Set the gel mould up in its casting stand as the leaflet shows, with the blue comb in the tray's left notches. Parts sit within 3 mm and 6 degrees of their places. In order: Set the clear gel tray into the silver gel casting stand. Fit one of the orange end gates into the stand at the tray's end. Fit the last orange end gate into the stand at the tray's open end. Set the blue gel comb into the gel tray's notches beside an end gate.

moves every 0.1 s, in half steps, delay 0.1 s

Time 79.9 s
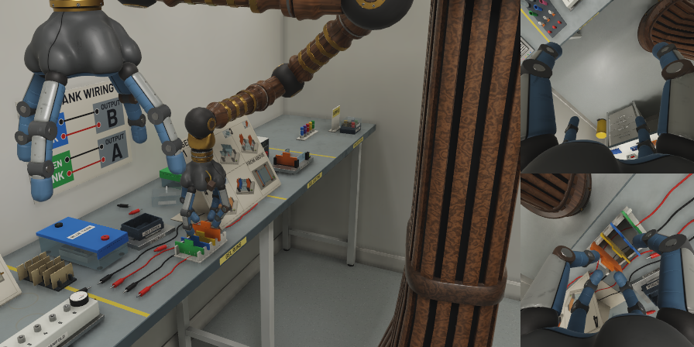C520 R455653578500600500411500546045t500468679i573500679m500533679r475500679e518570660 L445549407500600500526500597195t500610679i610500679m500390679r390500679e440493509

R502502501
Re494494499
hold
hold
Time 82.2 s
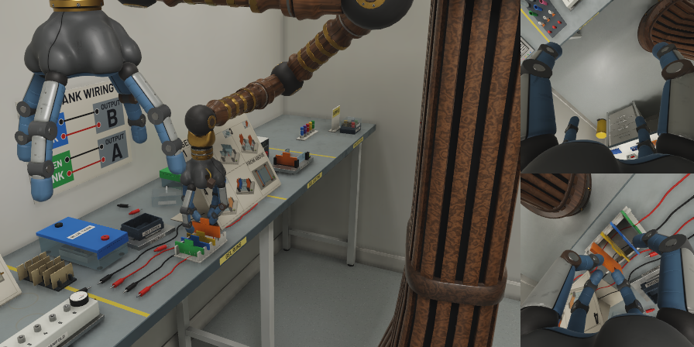C520 R455651578499600500411499546028t500478679i573500679m500526680r475500679e518569661 L445549407500600500526500597195t500610679i610500679m500390679r390500679e440493509

R502440501e484476510
R502424501e481468513
R502414501e480468510
R503410503e480466510
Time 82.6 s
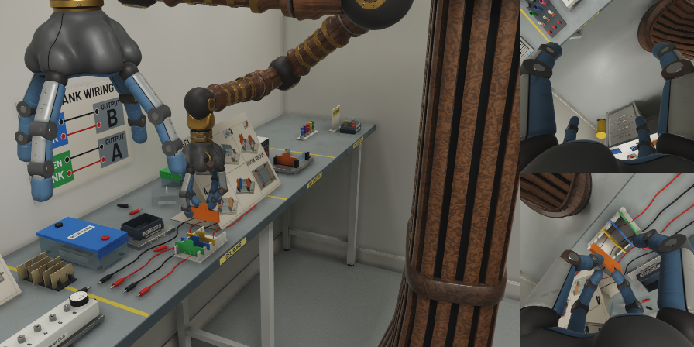C520 R455637577499600500411499546028t500478679i573500679m500525680r475500679e515564663 L445549407500600500526500597195t500610679i610500679m500390679r390500679e440493509

R505410504e482466511
R508412512e485464513
R511416518e492466518
R512428526500500500500e495458526
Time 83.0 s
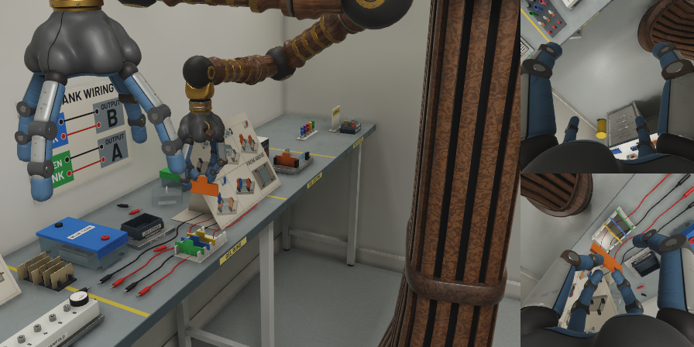C520 R456617579499600500411499546028t500478679i573500679m501525680r475500679e512556667 L445549407500600500526500597195t500610679i610500679m500390679r390500679e440493509

R515444529e494438537
R513462528e496446531
R510478520
R507490510
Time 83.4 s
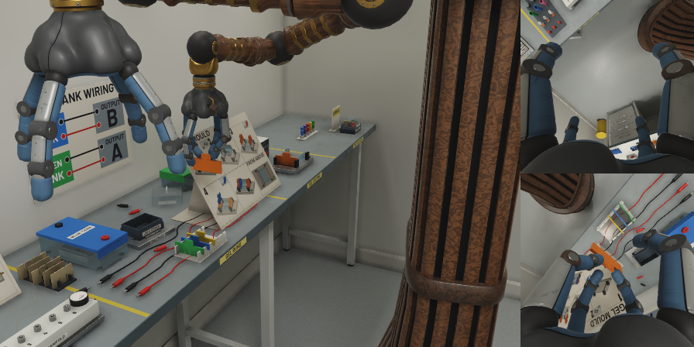C520 R458605584498600500411499546028t500478679i573500679m501525680r475500679e512545674 L445549407500600500526500597195t500610679i610500679m500390679r390500679e440493509

R503496503
hold
hold
R510486516
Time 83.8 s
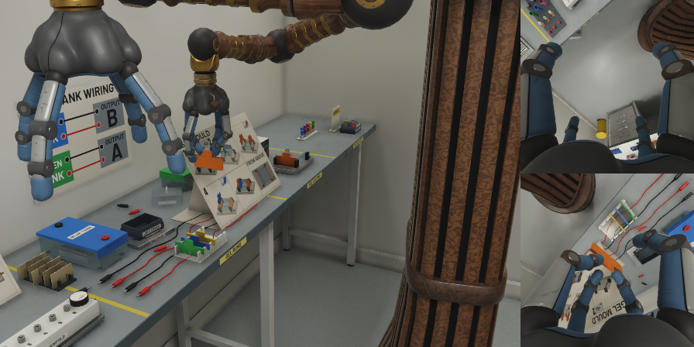C520 R459603586499600500411499546028t500478679i573500679m501525680r475500679e512545675 L445549407500600500526500597195t500610679i610500679m500390679r390500679e440493509

R518474537
R527472556
R534476573501500503500e551458557
R540484589e565436570
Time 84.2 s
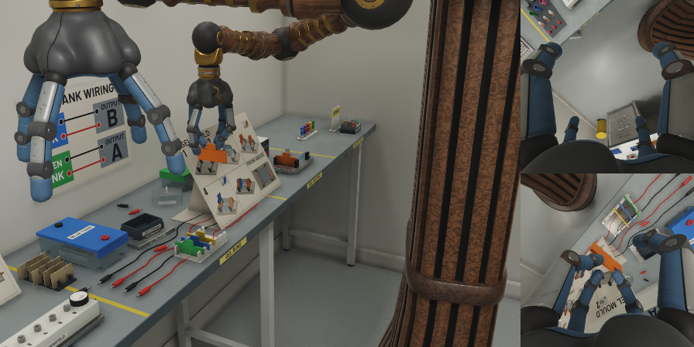C520 R462599593499600500411499546028t500478679i573500679m501525680r475500679e518543680 L445549407500600500526500597195t500610679i610500679m500390679r390500679e440493509

R545490598e585454568
R546496601e597480556
R546498601e601484549
R545498598502500501500
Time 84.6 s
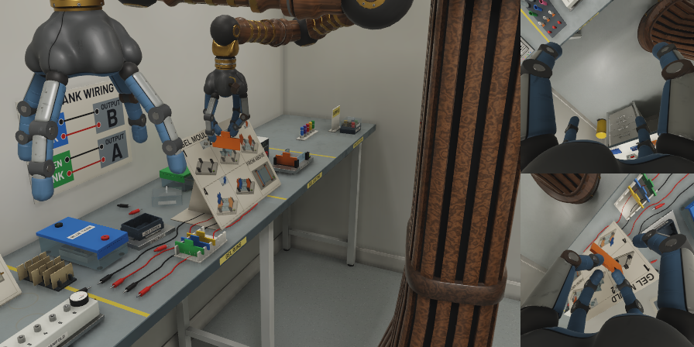C520 R471597614497600500411497546028t500478679i573500679m501525680r475500679e537534695 L445549407500600500526500597195t500610679i610500679m500390679r390500679e440493509

R545498598
R545500598
R545500598e602480523
R547498599502500501500e600472518
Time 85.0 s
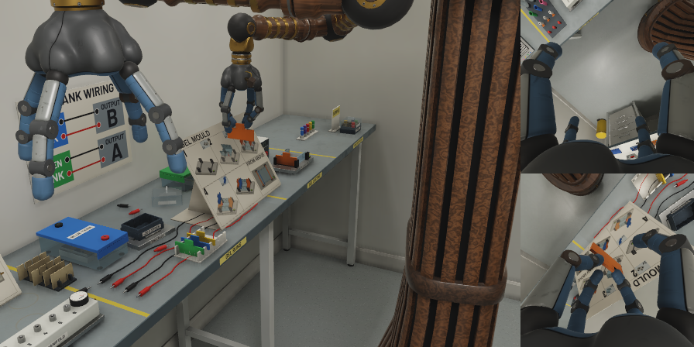C520 R481597636497600501411497546028t500478679i573500679m501525680r475500679e563531704 L445549407500600500526500597195t500610679i610500679m500390679r390500679e440493509

R545498598
R545498598502500501500
R545498598
R545498598e581480496
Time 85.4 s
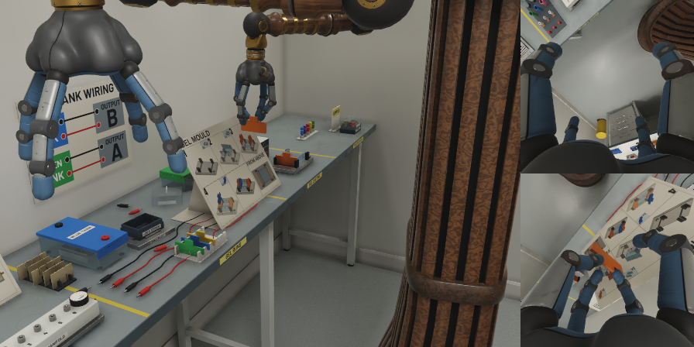C520 R491597659496600501411496546028t500478679i573500679m501525680r475500679e587526706 L445548407500600500526500597195t500610679i610500679m500390679r390500679e440493509

R545498598504500502500e576476493
R543498597e570480491
R545498598e560484488
R545496598e556482488
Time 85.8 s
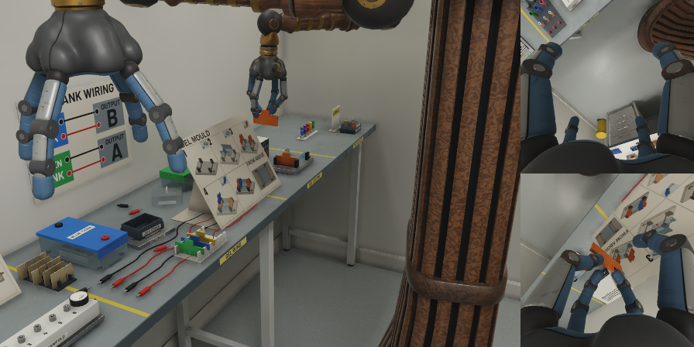C520 R500597681495600502411494545028t500478679i573500679m501525680r475500679e606522704 L445548407500600500526500597195t500610679i610500679m500390679r390500679e440493509

R545498598502502501500e552488487
R544498595e548490487
R544498595504500502500e536490488
R545496598e531488490
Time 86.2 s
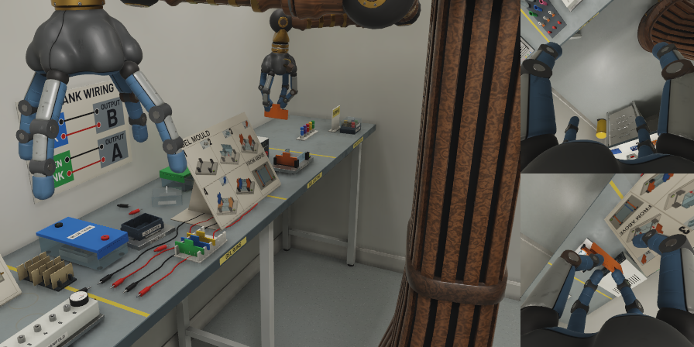C520 R510597704494600502411494546028t500478679i573500679m501525680r475500679e619519701 L445548408500600500526500597195t500610679i610500679m500390679r390500679e440493509

R545496598e524494491
R546498596502500501500e519494493
R544504595e513496495
R543514593e506506496
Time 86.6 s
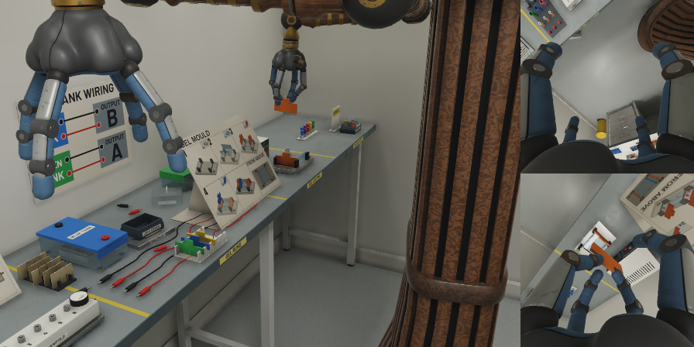C520 R520597727493600502411493545028t500478679i573500679m501525680r475500679e626517698 L445548407500600500526500597195t500610679i610500679m500390679r390500679e440493509

R540528589e498510499
R537550581504500502500e495526497
R531570567e487536499
R523588546e481548498
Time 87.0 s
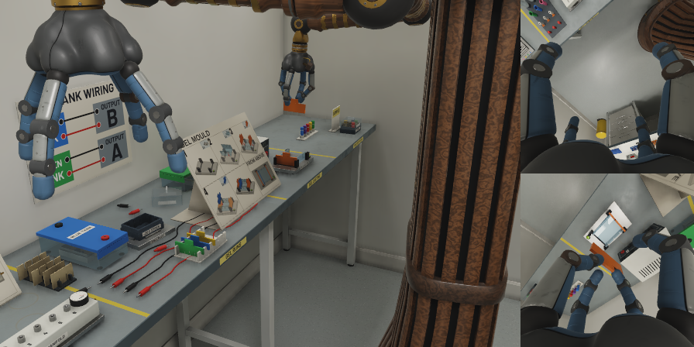C520 R529604747492600503411492545028t500478679i573500679m501525680r475500679e626520697 L445548408500600500526500597195t500610679i610500679m500390679r390500679e440493509

R514596526e480552495
R507592510e480548495
R502580501e480544495
R500564496e483540494
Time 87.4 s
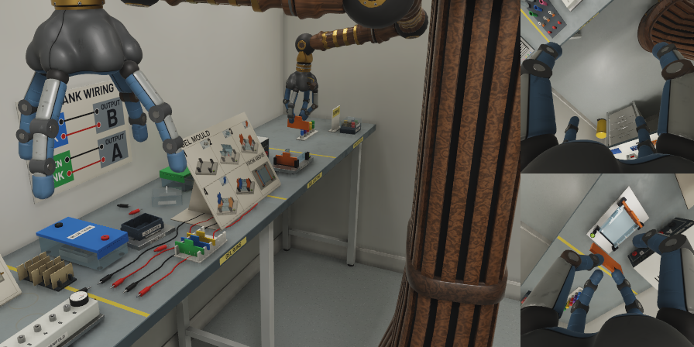C520 R532625755492600503411492545028t500478679i572500679m501525680r475500679e623530696 L445548408500600500526500597195t500610679i610500679m500390679r390500679e440493509

R500550496e486528496
R502536496502502501500e491520496
R500524496e493514497
R502514496502500501500
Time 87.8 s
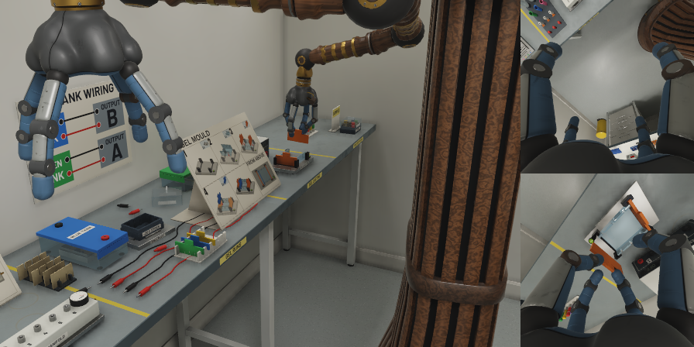C520 R532637755492600504411491546028t500478679i572500679m501525680r475500679e621537695 L445548407500600500526500597195t500610679i610500679m500390679r390500679e440494509

R502508496
hold
hold
hold
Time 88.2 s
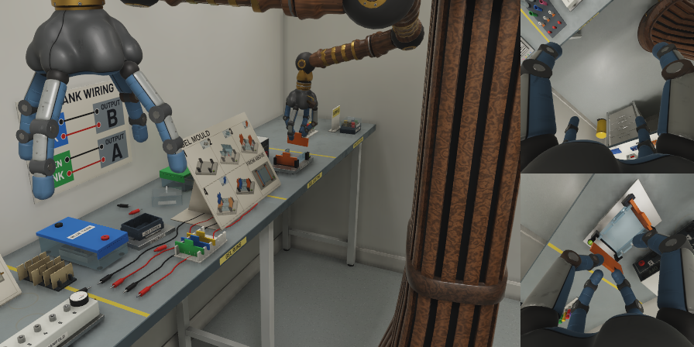C520 R532640755492600504411491546028t500478679i572500679m501525680r475500679e620538695 L445548408500600500526500597195t500610679i610500679m500390679r390500679e440494509

hold
hold
R501496494
hold
hold
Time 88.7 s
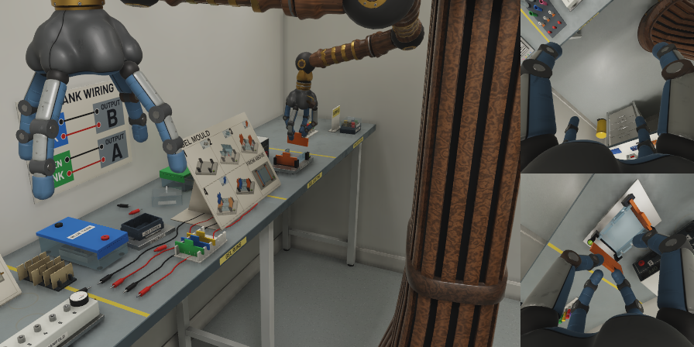C520 R532640755492600504411491546028t500478679i572500679m501525680r475500679e620538695 L445548408500600500526500597195t500610679i610500679m500390679r390500679e440494509

hold
R501502498501500503500
R501508498503502503500
R503510497505502504500
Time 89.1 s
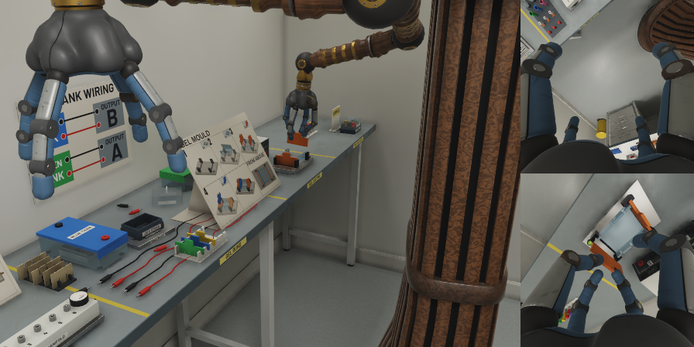C520 R532640755491600504412490546028t500478679i572500679m501525680r475500679e621539694 L445548407500600500526500597195t500610679i610500679m500390679r390500679e440494509

R503510497505502504500
R502512496
R502512496502500501500
R500508496502504501500
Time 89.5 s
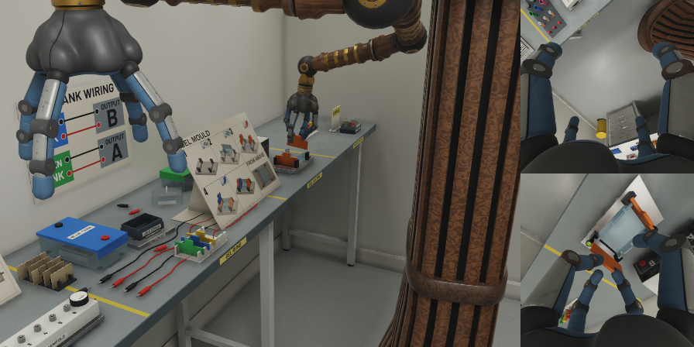C520 R532643755489599507413487547028t500478679i572500679m501525680r475500679e622541693 L445548407500600500526500597195t500610679i610500679m500390679r390500679e440494509

R500504496500506500500
R500504496500504500500
R502506496
R504504495501500498500
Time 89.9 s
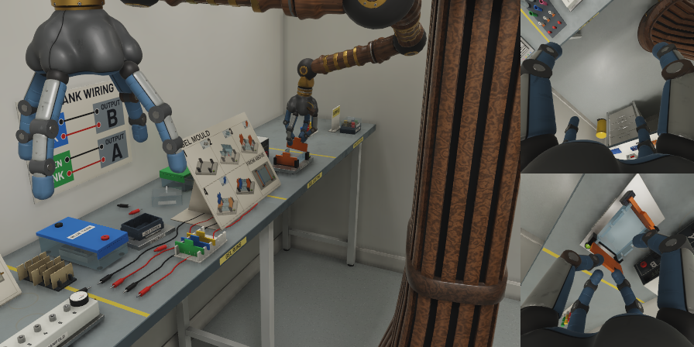C520 R532645755489599508414487549028t500478679i572500679m501525680r475500679e622543692 L445548408500600500526500597195t500610679i610500679m500390679r390500679e440494509

R503502497499500497500
R502500496498498495500
R502498496496498494500
R501498498496498494500
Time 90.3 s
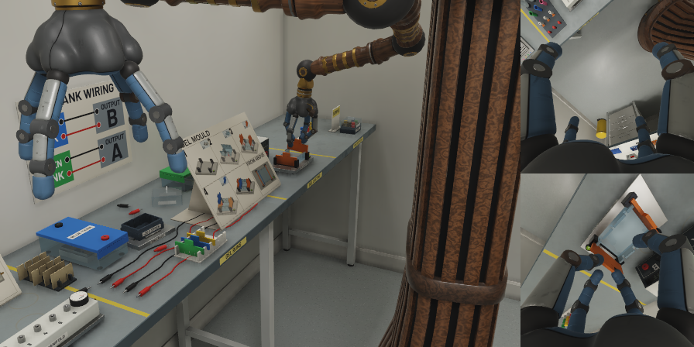C520 R532647754491599507413489549028t500478679i572500679m501525680r475500679e620543693 L445548407500600500526500597195t500610679i610500679m500390679r390500679e440494509

R501498498497498492500
R502498496495498491500
R499500497495498491500t500500501m499496498
R499504497m499495498e475494511
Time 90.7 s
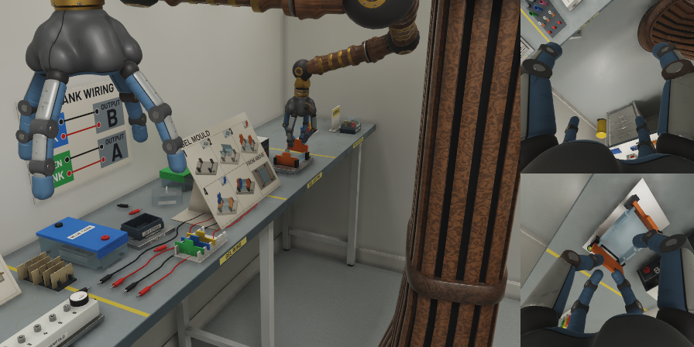C520 R532647754497600504412495548028t500478679i572500679m501526680r475500679e616542695 L445548407500600500526500597195t500610679i610500679m500390679r390500679e440494509

R501506498t500501500m498495498
R499506497t500503498
R499510497501498503500t500504497
R498512499t500505496m500496499
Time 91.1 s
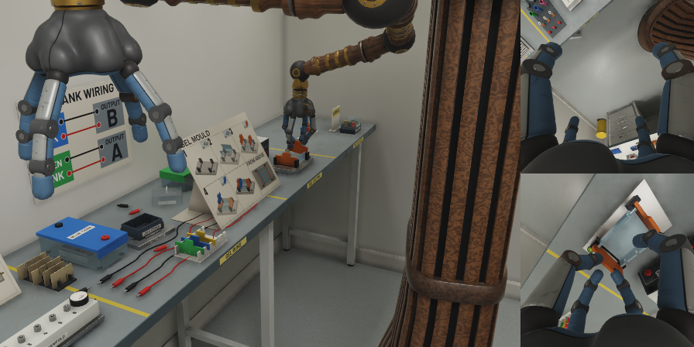C520 R532648754499600502412498547029t500476680i572500679m499524679r475500679e613541696 L445548408500600500526500597195t500610679i610500679m500390679r390500679e440493509

R499516497
R499522497t500504499m501499501
R501524498500500500500
R503524499t500505500
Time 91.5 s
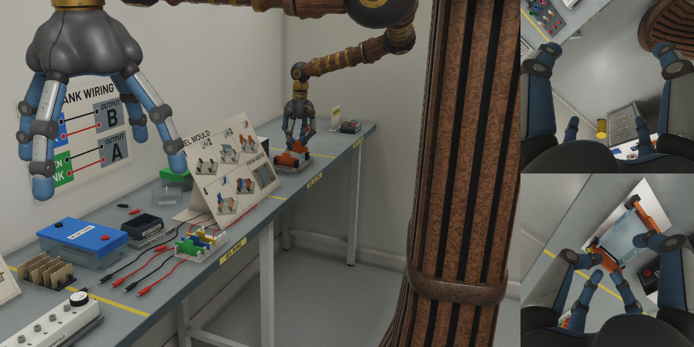C520 R531649754497600503412496547027t500474679i572500679m499521677r475500679e613543696 L445549407500600500526500597195t500610679i610500679m500390679r390500679e440493509

hold
hold
Rt500504499m500502502
R503522497
R503514497
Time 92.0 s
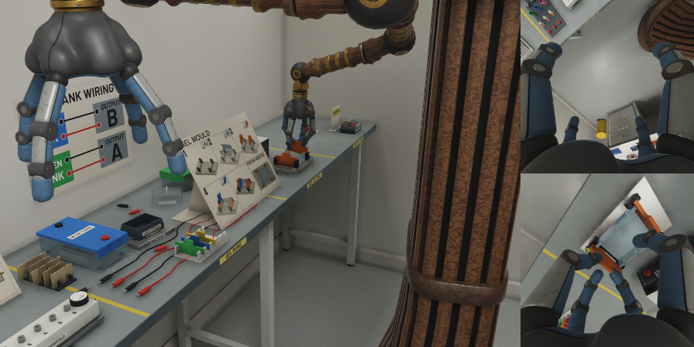C520 R531650754497600504412496547027t500474681i572500679m499520676r475500679e613543695 L445549407500600500526500597195t500610679i610500679m500390679r390500679e440494509

R503504499
R503488499
R503472497502500501500
R503462497504500506500t500503499m500498500e522482499
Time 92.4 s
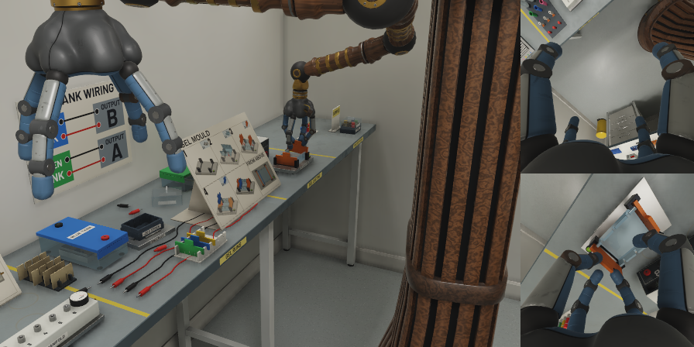C520 R532648755497600503412496547029t500475681i572500679m499524679r475500679e614542695 L445548408500600500526500597195t500610679i610500679m500390679r390500679e440494509

R506460496506500511500e531484495
R506468496504500511500t500501500
R505476498503500508500
R503486499
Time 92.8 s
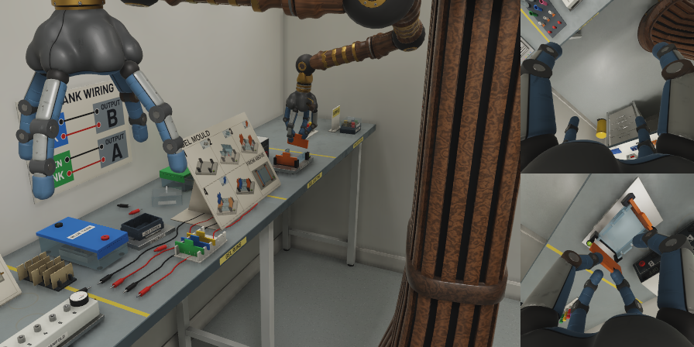C520 R532641755491599507412489546029t500475681i572500679m499524679r475500679e621539694 L445548407500600500526500597195t500610679i610500679m500390679r390500679e440493509

R502492501501500503500
hold
R503496497
hold
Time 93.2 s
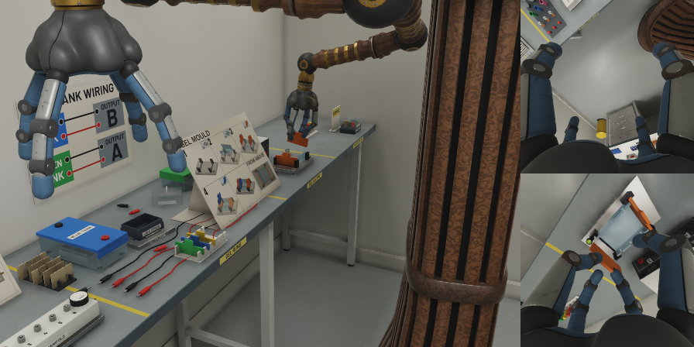C520 R532640755489599507412487546029t500475682i572500679m499524679r475500679e623539693 L445548408500600500526500597195t500610679i610500679m500390679r390500679e440493509

hold
R499504497498500495500
R496510500496500489500
R494512499494500489500
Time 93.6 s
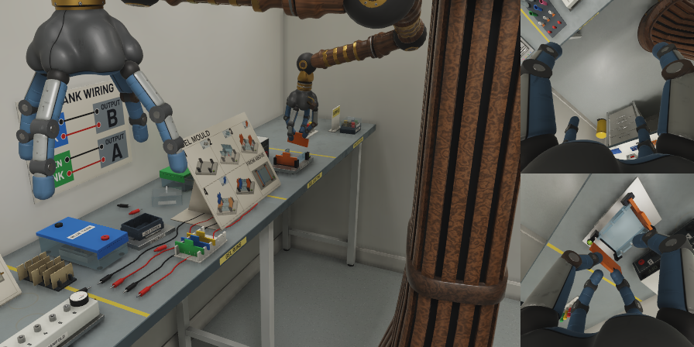C520 R532640755492599506412490546029t500475682i572500679m499523679r475500679e622539694 L445548407500600500526500597195t500610679i610500679m500390679r390500679e440493509

R494510499493502490500
R496510498496502494500
R502510496
R503508495501502498500
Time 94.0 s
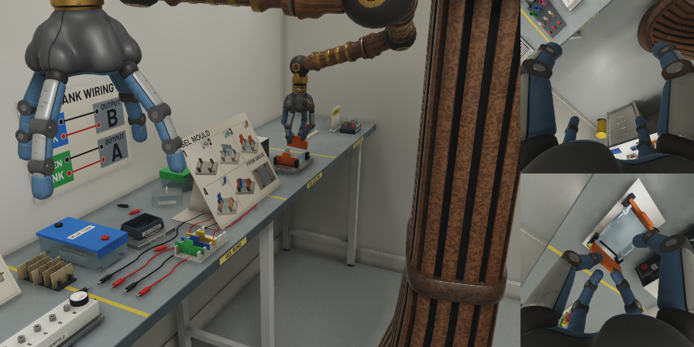C520 R531644755498600502412497547029t500475682i572500679m499524679r475500679e615539696 L445548408500600500526500597195t500610679i610500679m500390679r390500679e440493509

R503504495502506501500
R500504496
R501506498500502500500
R501506498499500497500
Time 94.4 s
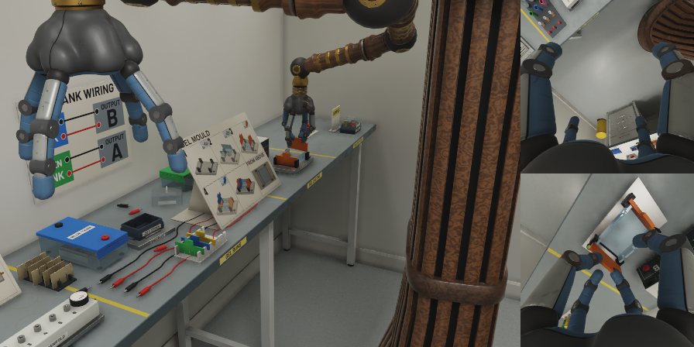C520 R531645755498600503413496550029t500475682i572500679m499524679r475500679e615540696 L445548407500600500526500597195t500610679i610500679m500390679r390500679e440493509

R502502496499498497500
R503500495497498497500
R503498495496498494500
R502500496497498492500
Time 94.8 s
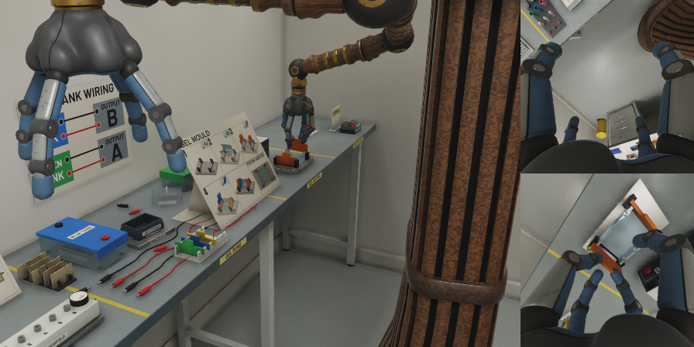C520 R531646754500600501413500549029t500475681i572500679m499524679r475500679e613541697 L445548408500600500526500597195t500610679i610500679m500390679r390500679e440493509

R501500498497498492500
R501502498495498491500m500498499
R501502498495500491500m500499500
R502504496498498495500
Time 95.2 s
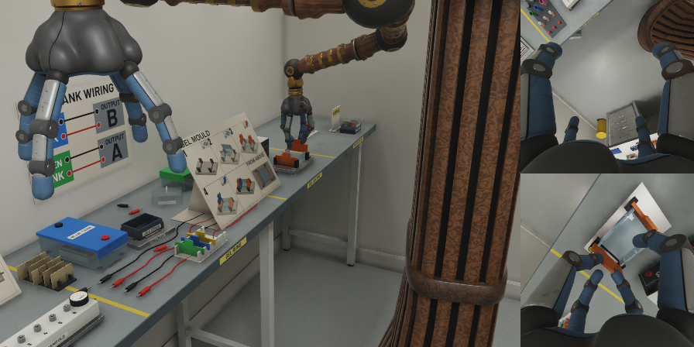C520 R531647755506600498412506548030t500476681i572500679m499525680r475500679e607540698 L445549407500600500526500597195t500610679i610500679m500390679r390500679e440493509

R502506496m500499500
R499508497
R498508499501500503500m500498499e490502502
R498510499
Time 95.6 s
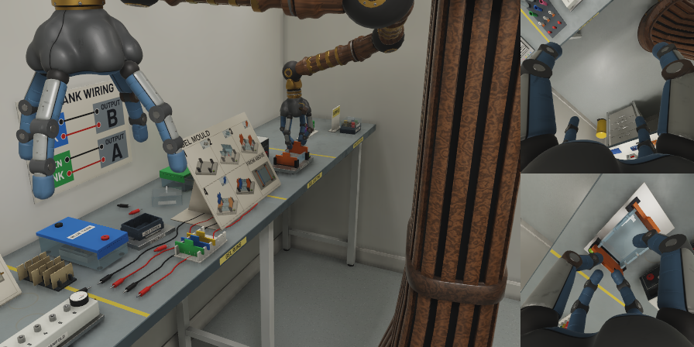C520 R531649754508600498412508547030t500476681i572500679m499526680r475500679e605541699 L445548408500600500526500597195t500610679i610500679m500390679r390500679e440493509

R498510499
R499512497502500501500
R502510496m500499500
R503506497
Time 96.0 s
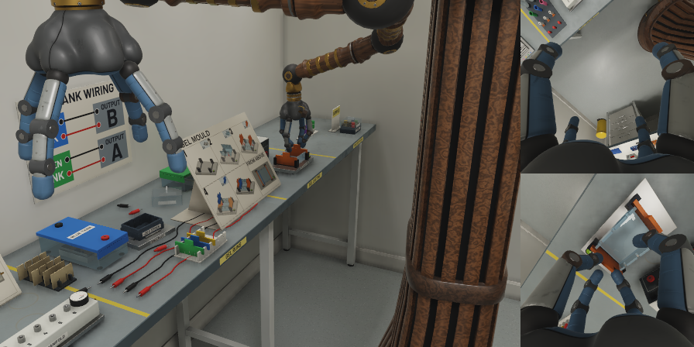C520 R530652755507600498412507547030t500476681i572500679m499525680r475500679e604542699 L445548408500600500526500597195t500610679i610500679m500390679r390500679e440493509

hold
hold
hold
Rt500496500m500503500r497500500
hold
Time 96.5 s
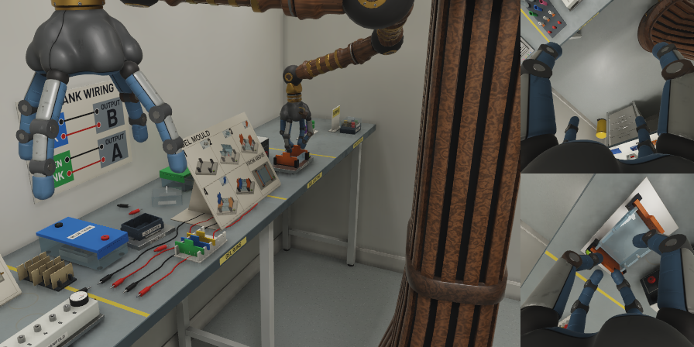C520 R531653755507600499412506547030t500476681i572500679m499526680r475500679e604542698 L445548407500600500526500597195t500610679i610500679m500390679r390500679e440493509

hold
Rt500496499m500503500r497500500
Rr497500500
Rt500497499m501502500
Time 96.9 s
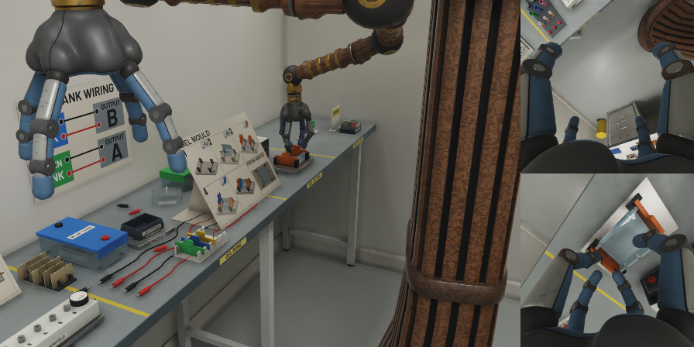C520 R531653755507600499412506547039t500471681i572500679m499529680r472500679e604542698 L445548408500600500526500597195t500610679i610500679m500390679r390500679e440494509

Rt500500499m501501499r497500500
Rr497500500
Rt500501499m500500499
Rr497500499
Rr497500500
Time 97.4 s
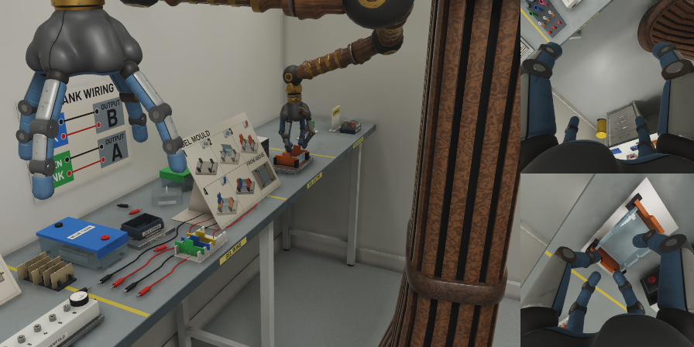C520 R531653755507600499412506547040t500470679i572500679m500530679r468500679e604542698 L445548408500600500526500597195t500610679i610500679m500390679r390500679e440494509

Rr497500500
R502494496r497500500
R502480496r497500500
R501464498
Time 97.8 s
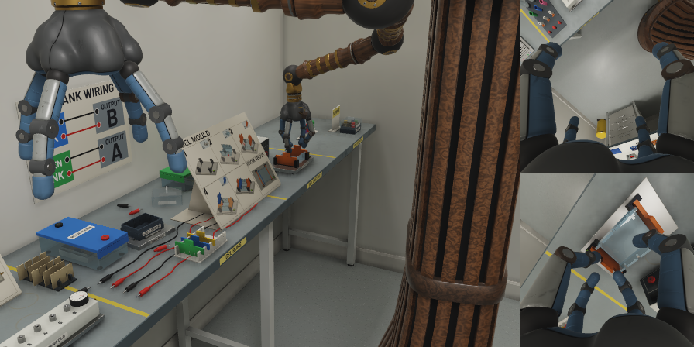C520 R531652755507600499412506547040t500470679i572500679m500530679r464500678e604542698 L445548408500600500526500597195t500610679i610500679m500390679r390500679e440494509

R501444498r497500500
R502426496e513462510
R503408499r497500499e516450512
R502396496r497500500e516446512
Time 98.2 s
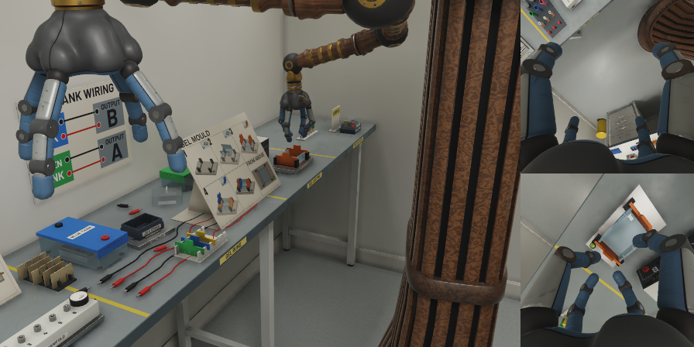C520 R531639755507600499412506547040t500470679i573500679m500530679r462500678e608536700 L445548408500600500526500597195t500610679i610500679m500390679r390500679e440493509

R498392490r496500500e515448509
R495392482499500502500r496500500e513446510
R487400465r496500500
R479408451r495500500
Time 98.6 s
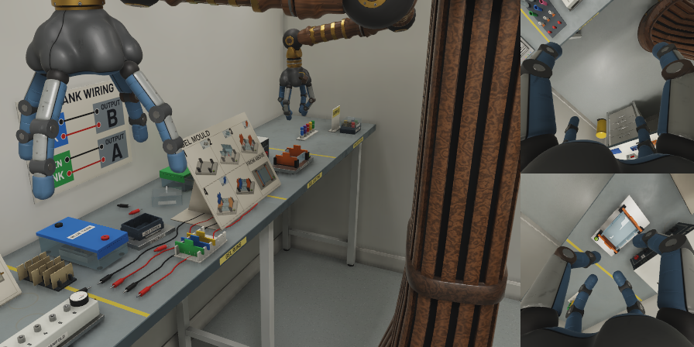C520 R530615752506600500412505547040t500470679i572500679m500530679r457500678e614524701 L445548408500600500526500597195t500610679i610500679m500390679r390500679e440493509

R472426432r495500501e502468505
R466444416r495500501e498478504
R462464405r495500501e491488505
R458480399497500501500r495500500e487498505
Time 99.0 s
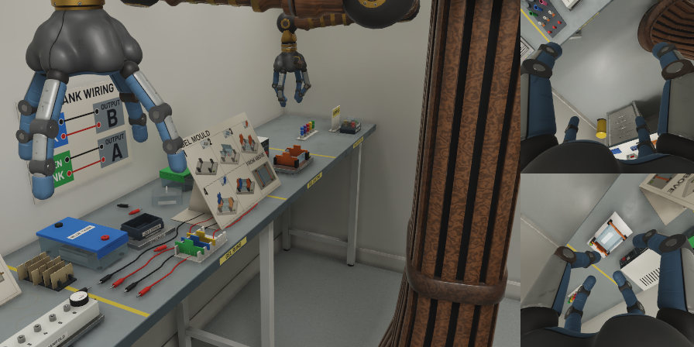C520 R523601737506600500412505547040t500470679i572500679m500530679r452500679e617516702 L445548407500600500526500597195t500610679i610500679m500390679r390500679e440493509

R457492397r496500500e480508506
R457498398r496500500e472514507
R458500399r495500500e470514508
R458498399499500502500r495500500e463512509
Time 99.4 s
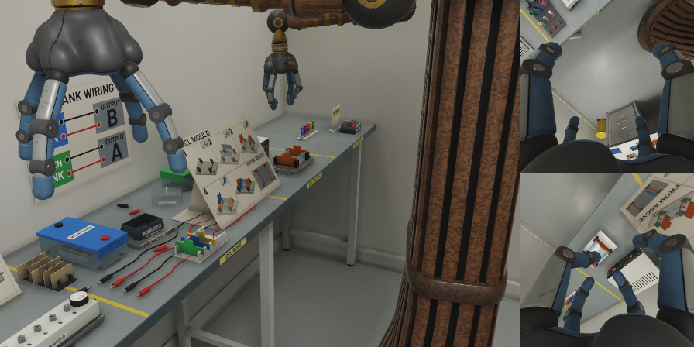C520 R513599715505600499412505547040t500470679i572500679m500530679r447500679e614517703 L445548407500600500526500597195t500610679i610500679m500390679r390500679e440494509

R459498397r495500500e458514509
R459498397r496500500e451514510
R459498397e447516511
R458500399499498502500e439518509
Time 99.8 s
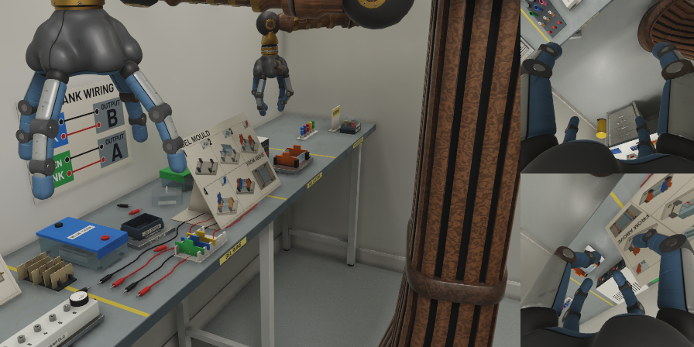C520 R504599692505600500412504547040t500470679i572500679m500530679r441500679e606519705 L445548407500600500526500597195t500610679i610500679m500390679r390500679e440493509

R458500399e437520508
R460498400e427520506
R460498400e421516505
R459498397499500502500e416520501
